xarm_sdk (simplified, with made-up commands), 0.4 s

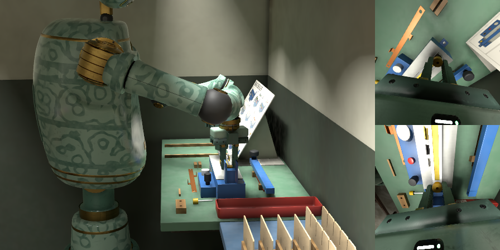R 410 1 920, -1 0 -100, 98 18 -1, 24. L 412 239 921, 0 0 -100, 88 48 0, 22. Base. Camera 209 -1718 1425, 4 98 -21, 100 -5 -1
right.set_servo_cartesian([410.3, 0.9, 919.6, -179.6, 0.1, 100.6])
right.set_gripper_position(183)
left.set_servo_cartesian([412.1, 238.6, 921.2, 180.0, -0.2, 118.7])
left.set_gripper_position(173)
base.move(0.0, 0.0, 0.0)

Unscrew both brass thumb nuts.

right.set_servo_cartesian([409.6, 0.9, 920.2, -180.0, -0.4, 154.9])
right.set_gripper_position(121)
left.set_servo_cartesian([411.2, 238.5, 921.3, 179.5, 0.0, 173.3])
left.set_gripper_position(127)
base.move(-0.1, 0.1, 0.0)
